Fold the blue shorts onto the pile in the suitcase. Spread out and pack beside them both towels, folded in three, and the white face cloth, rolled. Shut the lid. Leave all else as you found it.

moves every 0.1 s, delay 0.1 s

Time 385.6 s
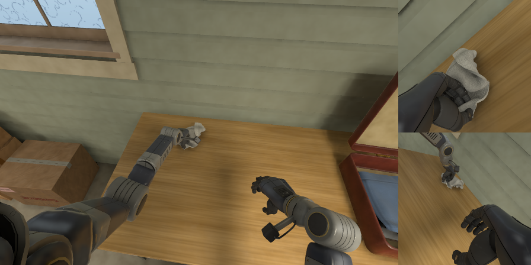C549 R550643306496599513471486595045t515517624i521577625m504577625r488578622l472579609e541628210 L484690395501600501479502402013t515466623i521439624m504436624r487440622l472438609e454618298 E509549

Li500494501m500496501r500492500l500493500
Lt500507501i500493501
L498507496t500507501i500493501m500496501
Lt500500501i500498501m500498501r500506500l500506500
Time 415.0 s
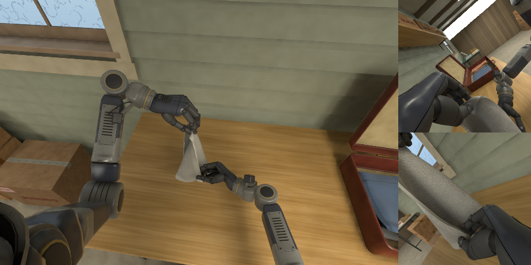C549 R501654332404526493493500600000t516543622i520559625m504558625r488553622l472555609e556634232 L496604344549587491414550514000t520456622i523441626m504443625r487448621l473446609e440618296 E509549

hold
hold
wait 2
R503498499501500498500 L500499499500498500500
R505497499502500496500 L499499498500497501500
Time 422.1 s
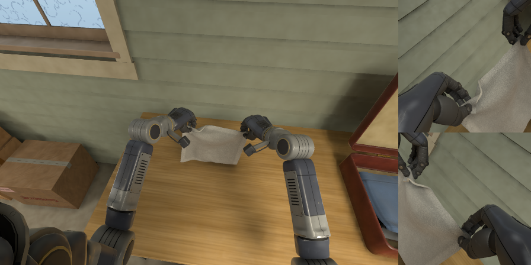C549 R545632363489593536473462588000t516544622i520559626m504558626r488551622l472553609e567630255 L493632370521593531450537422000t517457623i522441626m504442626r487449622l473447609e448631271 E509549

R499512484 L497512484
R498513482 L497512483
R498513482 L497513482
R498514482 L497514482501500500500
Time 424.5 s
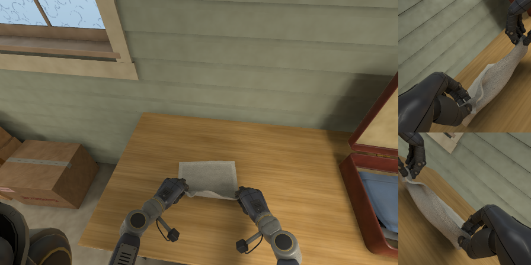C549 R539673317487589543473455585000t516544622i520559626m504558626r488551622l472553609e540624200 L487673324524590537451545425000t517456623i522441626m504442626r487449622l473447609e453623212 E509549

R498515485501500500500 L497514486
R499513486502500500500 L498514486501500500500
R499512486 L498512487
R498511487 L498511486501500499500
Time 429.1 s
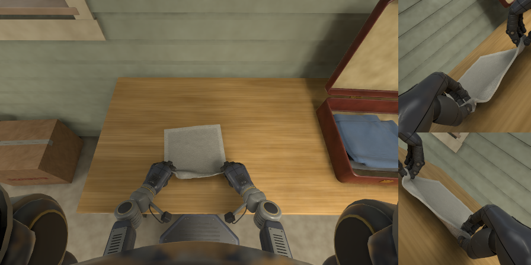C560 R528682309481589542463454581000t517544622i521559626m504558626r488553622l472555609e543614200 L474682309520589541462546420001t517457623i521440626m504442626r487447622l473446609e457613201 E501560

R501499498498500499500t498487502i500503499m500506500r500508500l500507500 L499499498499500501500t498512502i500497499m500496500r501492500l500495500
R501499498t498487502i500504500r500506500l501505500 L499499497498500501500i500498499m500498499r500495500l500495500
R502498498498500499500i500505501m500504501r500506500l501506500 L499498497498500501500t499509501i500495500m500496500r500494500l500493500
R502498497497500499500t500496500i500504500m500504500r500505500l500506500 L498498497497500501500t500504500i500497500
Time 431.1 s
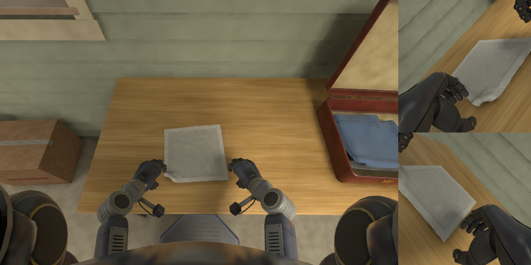C560 R536671304495599515466484593041t515519624i521575625m504575625r488575622l472578609e532611200 L465671302505599515465515407041t515481625i521425625m504425625r488424622l473422609e467609198 E501560

R501483512495503498500e503510511 L499484507495497501500e504507509
R501484512495503499500 L500485507495497501500e500508509
R500490508 L500490505
hold
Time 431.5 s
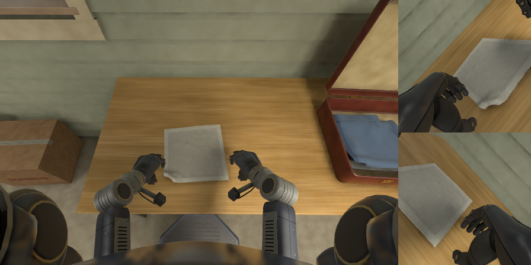C560 R537665308497600509470491595044t515517624i521576625m504576625r488577622l472579609e532614204 L464665304503600509469509405044t515482625i521424625m504424625r488423622l473421609e468611201 E501560

hold
hold
R500500499
R500500501 L500500501
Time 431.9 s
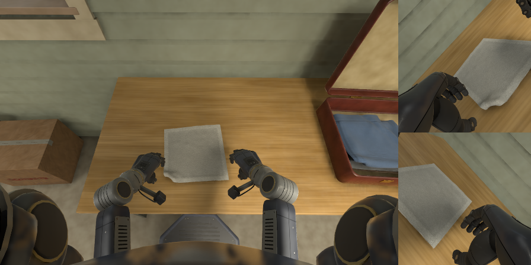C560 R537665308497600509470491595044t515517624i521576625m504576625r488577622l472579609e533615205 L464665304503600509469509405044t515482625i521424625m504423625r488423622l473421609e469611202 E501560

R497500507500500499500 L500500507499499501500
R494500513 L501500514i500501500m500501500
R492500519499500500500 L502500519499498500500
R491500522t500502500m500499500r500499500l500499500 L503500522499497500500t500499500r500501500l500501500
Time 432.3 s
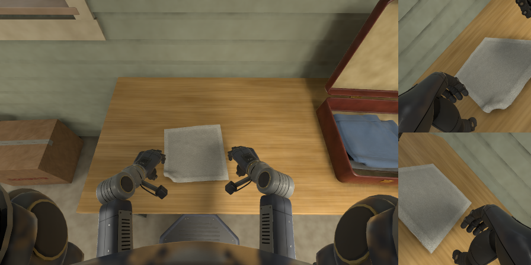C560 R535665312498600508470491595044t515517624i521576625m504576625r488577622l472579609e533617207 L464665308502600507470508405043t515482625i521424625m504424625r488423622l473421609e468614205 E501560

R490501525499500500500t500501500i500499500 L504501525499497500500
R489501527499500499500 L504501527499497500500t500498500
R489501529499500499500 L503502528499497500500t500499500
R488502531499500500500r500499500l500499500 L503502530499497500500t500499500r500501500l500501500
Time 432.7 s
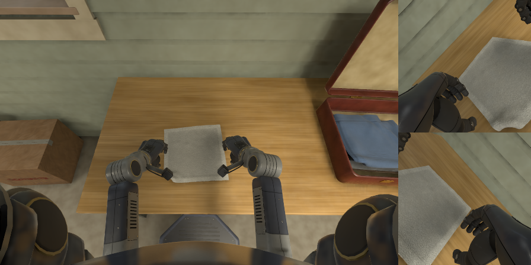C560 R531666323499600506469494595042t515518624i521576625m504575625r488576622l472578609e539624218 L466665320502600505474506403042t515481625i521424625m504424625r488424622l473422609e466621215 E501560

R488503531499500500500i500499500m500499500 L504503531499497500500i500501500m500501500
R489503531499500500500i499500500 L505503531499496500500t500499500i500501500
R489503531499500500500t500505500i500498500m500498500 L504504530499496501500i500501500
R489504530499500500500t500500501i499500500m500499500r500499500l500499500 L504504529499496501500t500499500r500501500l500501500
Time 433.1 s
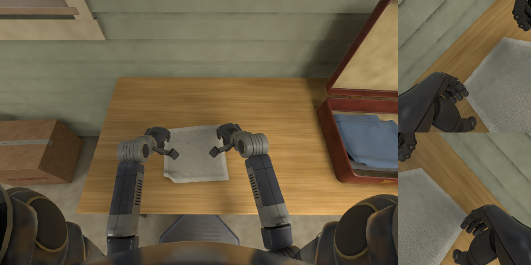C560 R525668339499600503469497595040t515519624i521575625m504574625r488575622l472577609e554630239 L468667335500600503480503402040t515480625i521425625m504425625r488425622l473423609e455629232 E501560

R490504528499500500500t500504500i500497500m500498500 L504505527499497500500i500501500m500501500
R491505527499500500500t500499500i500499500m500501500 L504506525499497500500
R492508525m500501500 L504508523499497500500
R494511522500500500500t500499500m500501500 L504511522500497500500
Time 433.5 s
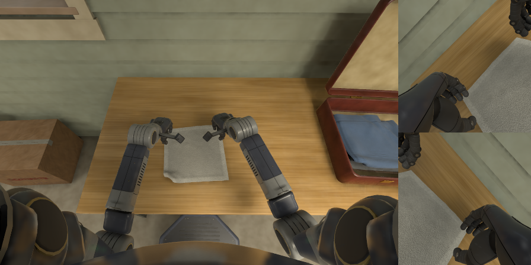C560 R521671351500600501469499595038t515521625i521573625m504574625r488574622l472576609e564629256 L470671346500600500485500401039t515480625i521426625m504426625r488426622l473424609e446631246 E501560

R495513519m500499500 L503513519500498500500
R496514517500500500500m500499500 L503514515500498500500
R497513514e506493521 L503513513
R498511511500500500500e504494517 L502510510500499500500
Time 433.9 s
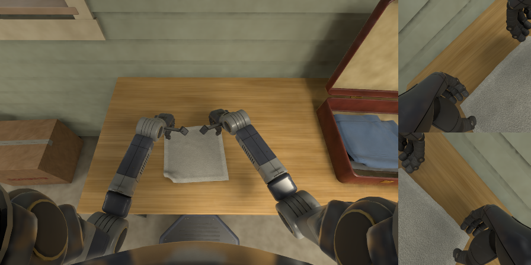C560 R519677359500600500469500595038t515520625i521573625m504573625r488574622l472576609e567626266 L471677354500600500488500401039t515480625i521426625m504426625r488426622l473424609e442630254 E501560

R499506506 L501505505
hold
hold
hold
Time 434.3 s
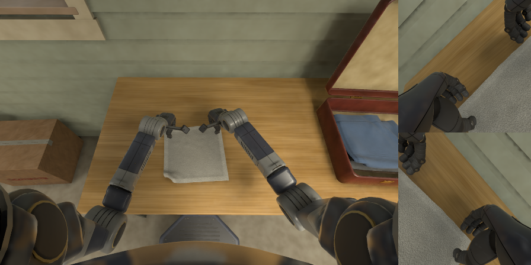C560 R519679360500600500469500595038t515520625i521573625m504573625r488574622l472576609e567626268 L471679355500600500489500401039t515480625i521426625m504426625r488426622l473424609e442630256 E501560

hold
hold
R500503499 L500503499
R500506498 L500506498
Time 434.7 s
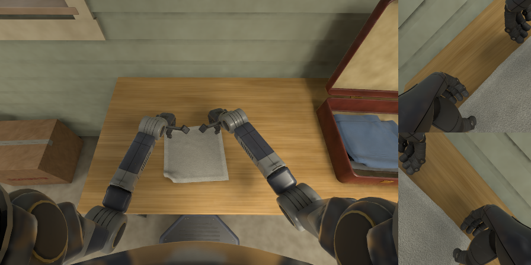C560 R519679361500600500469500595038t515520625i521573625m504573625r488574622l472576609e567626268 L471679355500600500489500401039t515480625i521426625m504426625r488426622l473424609e442630256 E501560

R500509498 L500508497
R500510498 L500509497
R500508498 L500509497
R500507498 L500508498
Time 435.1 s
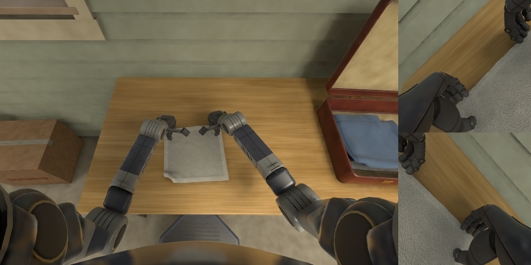C560 R519683360500600500469500595038t515520625i521573625m504573625r488574622l472576609e566626267 L471683355500600500489500401039t515480625i521426625m504426625r488426622l473424609e442630255 E501560

R499504498
hold
L500499499
hold
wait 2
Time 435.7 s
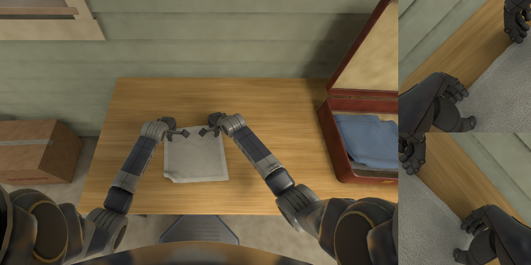C560 R519685360500600500469500595038t515520625i521573625m504573625r488574622l472576609e566626267 L471684354500600500489500401039t515480625i521426625m504426625r488426622l473424609e442630255 E501560

hold
L500499499
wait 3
R500500499
R501501499 L500501499
R500501499 L500503499
R500502499 L500503499
L500503499
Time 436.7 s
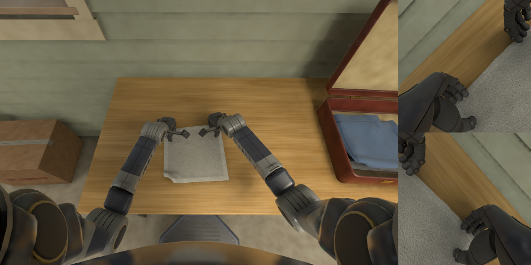C560 R519685360500600500469500595038t515520625i521573625m504573625r488574622l472576609e566626267 L471685354500600500489500401039t515480625i521426625m504426625r488426622l473424609e442630255 E501560

L500503499
R500502499
R500503499
Rm500501500 L500503499i500501500
Ri500501500
Rt500504499i500499500m500499500r500494500l500494500 L500503498t500495499i500502500m500501500r500506500l500506500
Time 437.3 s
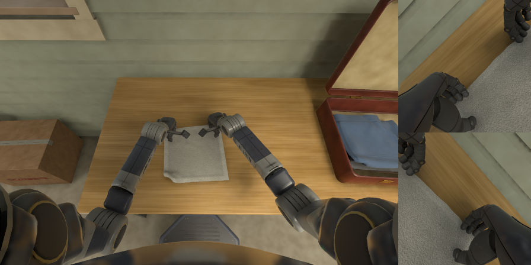C560 R519685360500600501469499595038t515520624i521573625m504573625r488574622l472576609e566626268 L471686355500600500489500401039t515480625i521427625m504427625r488426622l473424609e442630256 E501560

Rt501512498i500495500m500497500 Lt501486497i500506499m500503499
Rt502519496i500491499m500495499 Lt502478495i500510498m500505499
Rt502519495i500490498m500494499r500498500l501497500 Lt502481495i500510498m500506499r500502500l500502500
Rt501518494i500489497m500493498r500497500l500496500 L500503498t502484495i499510498m500506499r500503500l500503500
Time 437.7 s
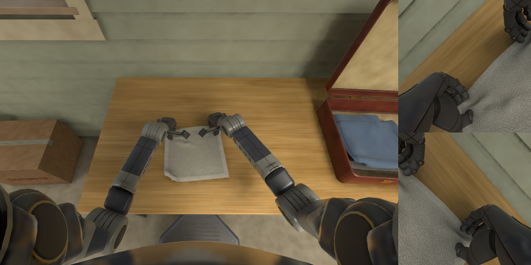C560 R519685360500600501469499595019t516534622i521567625m504569624r488568622l472571609e566626268 L471686355500600500489500401017t516464621i521433624m504430624r488431622l473429609e442630255 E501560

R501501498t500508498i500493498m500495499r500496500l500496500 L500503498t500492498m500505500r500504500l500504500
Rt499498501i500498500m500497500r500495500l500496500 Lt499500501i500504500r500504500l500505500
R501501499t499493503i500500501m500499501l500497500 Lt499504503i500502501r500504500
R501502499t499492503i500501501r500497500l500497500 Lt499506503i500501501r500504500l500504500
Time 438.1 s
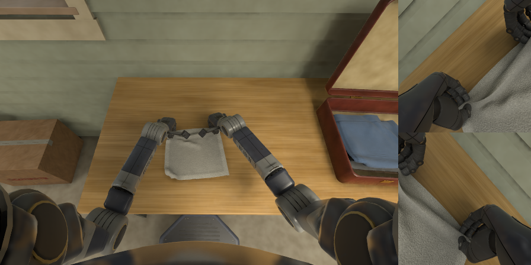C560 R519686360500600501469499595007t516541620i521562624m504564624r488563622l472565609e566626267 L472686355500600501488501401007t517458621i521437624m504436624r488437622l473435609e442630255 E501560

Rt499493503m500500501r500498500 L499504498499499500500t499506502
Rt499495502r500498500l500498500 Lt499505502m500501501r500503500l500503500
Rt500495502i500502501 Lt499505501
Rt500496501m500501501 Li500499500m500500501r500501500
Rt500495501i500503501r500502500l500503500 L500504497t500506501i500498500m500499500r500497500l499497500
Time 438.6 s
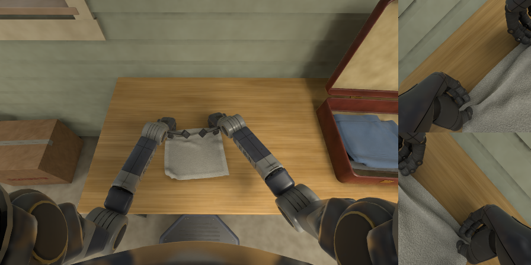C560 R519686360500600501469499595014t515534623i521562624m504564624r488561622l472562609e566626268 L471686355500600501489501401012t515464623i521438625m504437625r488441622l473438609e442630256 E501560

Rt500494501i500504501m500502501r500505500l500505500 Lt500507502i500496501m500497501r500494500l499494500
Rt500494501r500506500l500506500 L499503497t500507502r500493500l500493500
Rt500500501i500501500m500501500r500497500l500497500 Lt500501501i500498501m500499501r500502500l500502500
Rt500506499i500498500m500499500r500495500 Lt500495499i500501500m500502500r500505500l500505500
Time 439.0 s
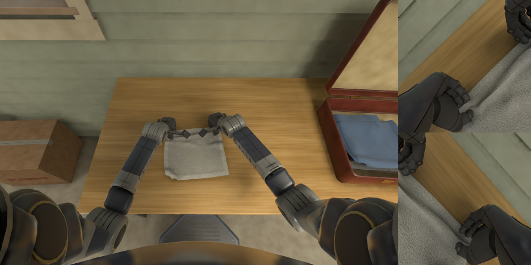C560 R519685360500600501469499595018t516531623i521564625m504564625r488565622l472567609e566626268 L472686355500600500489500401018t515468624i521436625m504435625r488435622l472433609e442630256 E501560

Rt500511497i500496499m500498499 Lt500492498i500503499
Rt501511497i500495499 Lt500494499l500503500
R500502499t501514495i499492498m500496499 Lt501492498i500505499m500503499r500501500
Rt502516493i499490497m500495499 Lt501487495i500508498m500504499
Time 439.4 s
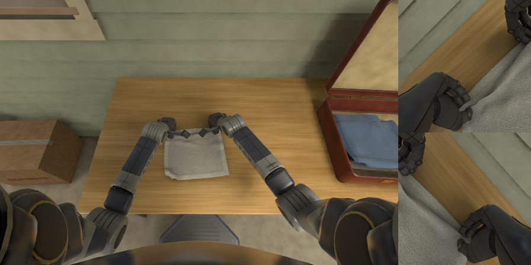C560 R519686360500600501469499595007t516540621i521561624m504563624r488560622l472562609e566626268 L471686355500600500489500401011t515463623i521437624m504437625r488440622l472438609e442630255 E501560

Rt502516493i499489497m500494499r500499500l500499500 Lt502480491i500512496m500507498r500501500
Rt502515493i500489496l500498500 Lt502480491i499512496r500502500l500501500
R501502499t502516493i500488496m500495499r500498500 Lm501505498
Rr500498500l501498500 L500503498t502482492i499512496m501505498l500502500
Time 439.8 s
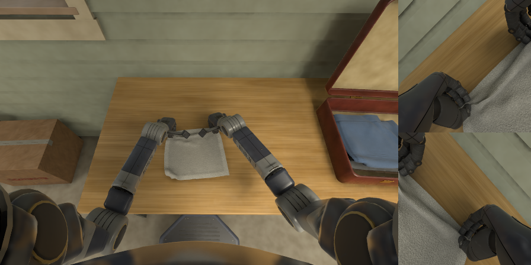C560 R519686360500600501469499595000t516544620i521559624m504559624r488559622l472561609e566626268 L472686355500600500489500401001t516456621i521441624m504441624r488442622l472440610e442630255 E501560

Rt502517492m500495498r500498500l501498500 Lr500501500
Ri499487495r500498500l500498500 Li500513496m500505499r500502500l500502500
R500503499i499486495m501495498 Lt503482491
L500504498m500506498
Rt502517492 Lt502481491i499514495r500501500l500501500
R500502499m500495498l500499500 L500504498
Rr500499500 Lt502480491m500506498
Rt501518491 Lr500501500l500501500
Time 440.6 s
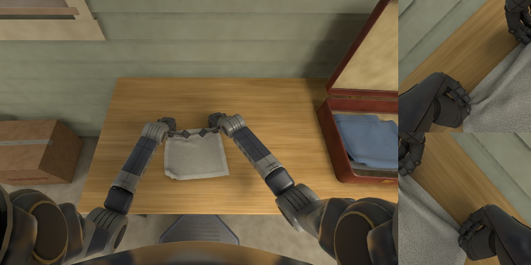C560 R519685361500600501469499595000t517545621i521560624m504558624r488555622l472557609e566626268 L472686355500600500489500401000t516456622i521441625m504443624r488445622l473443610e442630256 E501560

hold
Lt503480490i499515495m500507497
Lr500501500l500501500
Lt503479490
L499505498
R501500499 L499502498i500515494
R501495499499501500500 L499498499499501500500
R501490500m501494498 L500493500r500501500l500501500
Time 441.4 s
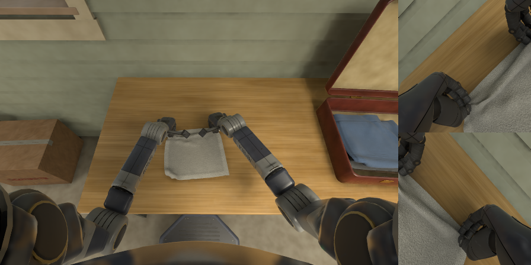C560 R519685360500600500469500595000t517545621i521560625m504558624r488555622l472557609e566626268 L471685355500600500489500401000t516456622i521441625m504443624r488446622l473444610e442630255 E501560

R501486501500501500500i499485495 L500487501
R502483501 L500483502500501500500
R502482501500501500500m500494498 L501482503
R502481502t502519491r500499500l500499500 L501480504500501500500
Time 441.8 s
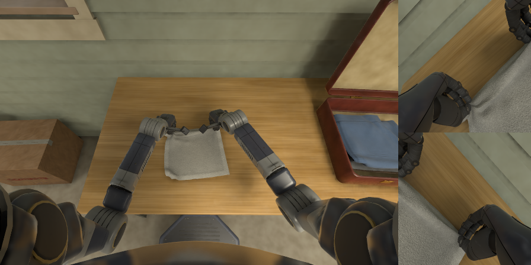C560 R520679360500600500471500596000t517544621i521559625m505558624r488555622l472557609e566626267 L472680356500600500488500401000t516455622i522442625m504444624r488447622l473445610e442630256 E501560

R502480503501501500500 L501479505501501500500
R502479504t502520491i499485495m500494498 L501479506502501500500
R502478504501501500500i499484494r500499500l500499500 L501478507501501500500
R503476505502502500500m501493497 L502476508501502500500
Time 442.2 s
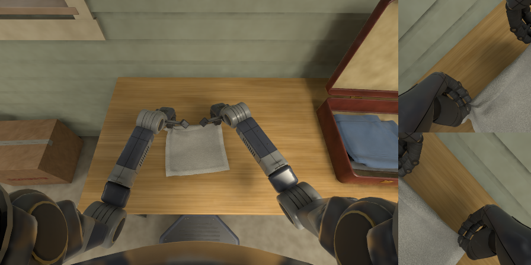C560 R520669363500600501473499596000t517545622i522559625m504557625r488554622l472556609e567625269 L472670359500600501486501401000t516455622i522442625m504444624r488447622l473445610e440629260 E501560

R503476507t502521490m501493497r500499500l500499500 L503475509502502500500
R503475508501501501500i498483494 L502476510502501500500
R503475509502501501500r500499500 L502475511502501499500
R503475509502501500500m500492497l501499500 L503475512
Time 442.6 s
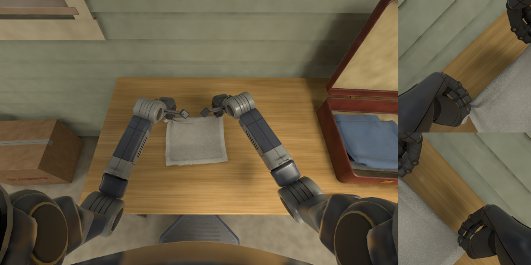C560 R522658366499600504475496597000t517545622i521560626m504557625r488553622l472555609e568624273 L473659364501600504484504401000t516455622i522442625m504444624r488447622l473445610e438627266 E501560

R503474509501501500500i499482493r500499500 L503475512501501500500
R503474510502501501500t502522489 L503475511502502500500
R503475510502501501500r500499500l500499500e506492514 L502475511t503479490
R503476509502501500500e506491514 L503475511502501499500
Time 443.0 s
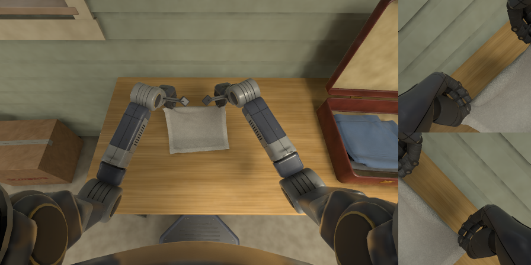C560 R523649370498600506476494597000t516545622i520559626m503557625r488552622l473554609e569622277 L474650368501600506482506402000t516455622i522442625m504444624r488447622l473445610e437625272 E501560

R503476509503501500500 L503476512503501499500i498515494m501507497
R503477509503501501500 L502477512503501500500
R503478510503501501500 L502478511503501500500e494491517
R502479510503501501500m501492496 L502479511503501499500i498516494
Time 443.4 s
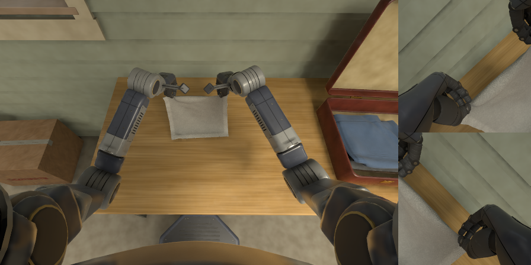C560 R524639375498599510478490597000t516545622i520559626m503557625r488552622l473554609e571618282 L476639374502600510481510402000t515455622i522441625m505444624r488447622l473445610e436622279 E501560

R502481509502501500500 L501480511503501499500
R502482509502501500500 L501481510t503479489
R502483509502501500500 L502483509502501500500r500501500l500501500
R502484508502501501500 L502485509503501500500
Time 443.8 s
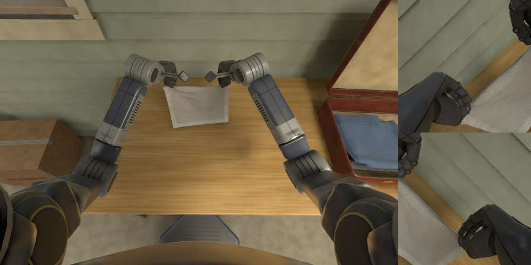C560 R525631380498599513479487597000t516545622i520559626m504557625r488552622l473554609e571615287 L476631379503599513480513403000t515455622i522442625m505444624r488447622l473445610e434618286 E501560

R502485507502501501500 L501486508
R502487506502500500500 L501487507502500499500
R501489505502500500500 L501488506
R501492503 L501492503
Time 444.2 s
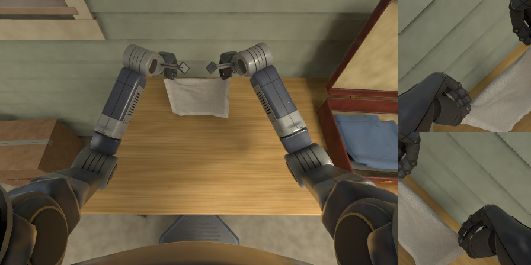C560 R526625383497599516480484597000t516545622i520560626m504557625r488552622l473554609e571612290 L477625384504599516479516404000t515455622i522442625m505444624r488448622l473446610e434615290 E501560

L501496501
hold
hold
hold
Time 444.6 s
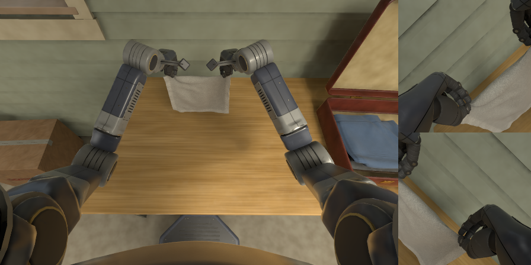C560 R526623384497599516480483597000t516545622i520560626m504557625r488552622l473554609e571612291 L477624384504599516479516404000t515455622i522442625m505444624r488448622l473446609e434614291 E501560

hold
hold
hold
hold
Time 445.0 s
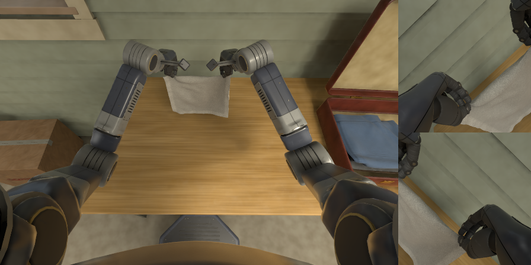C560 R526623384497599517480483597000t516545622i520560626m504557625r488552622l473554609e571612291 L477624384504599516479516404000t515455622i522442625m505444624r488448622l473446609e434614291 E501560

hold
hold
hold
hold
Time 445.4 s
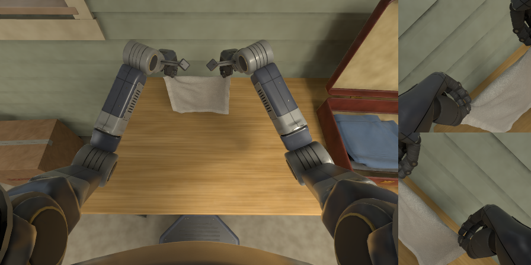C560 R526623384497599517480483597000t516545622i520560626m504557625r488552622l473554609e571612291 L477624384504599516479516404000t515455622i522442625m505444624r488448622l473446609e434614291 E501560

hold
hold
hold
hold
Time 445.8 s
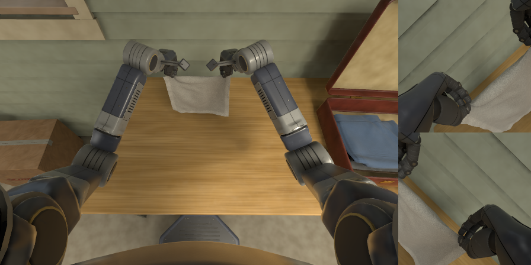C560 R526623384497599517480483597000t516545622i520560626m504557625r488552622l473554609e571612291 L477624384504599516479516404000t515455622i522442625m505444624r488448622l473446610e434614291 E501560

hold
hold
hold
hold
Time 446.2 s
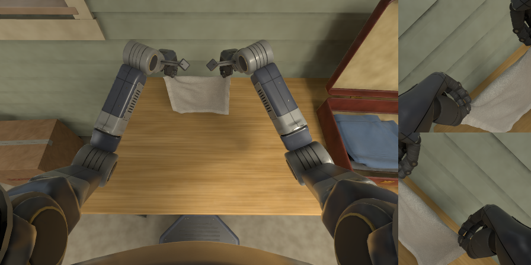C560 R526623384497599517480483597000t516545622i520560626m504557625r488552622l473554609e571612291 L477624384504599516479516404000t515455622i522442625m505444624r488448622l473446609e434614291 E501560

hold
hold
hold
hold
